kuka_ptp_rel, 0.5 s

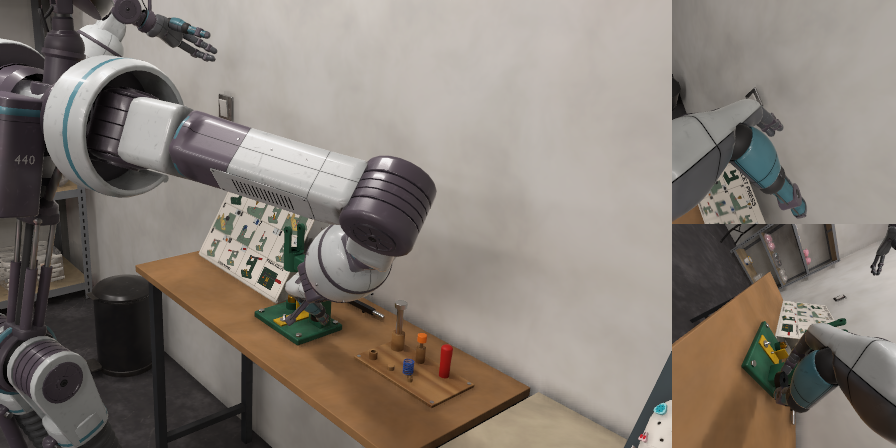R joints 78 83 -115 126 -43 -13 65, 469 -300 92, 58 -2 -81, 30 93 19, 12, tips 20 36 153, 23 81 154, 9 55 79. L joints 60 43 -4 106 61 -85 104, 756 336 646, 48 -84 -27, -71 -55 44, 119, tips 21 14 152, 30 -130 154, 6 -130 154. Torso joints 550. Base. Camera -735 -1159 837, 78 53 -33, 57 -82 5

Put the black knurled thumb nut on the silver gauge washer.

R: PTP_REL {A1 14.26, A2 -9.55, A3 -11.99, A4 -2.26, A5 4.34, A6 12.15, A7 -8.85}
R: GRIP(0.0)
L: PTP_REL {A1 0.39, A2 0.06, A3 0.07, A4 0.07, A5 0.09, A6 -0.14, A7 0.07}
SET_torso({t1 -1.4})
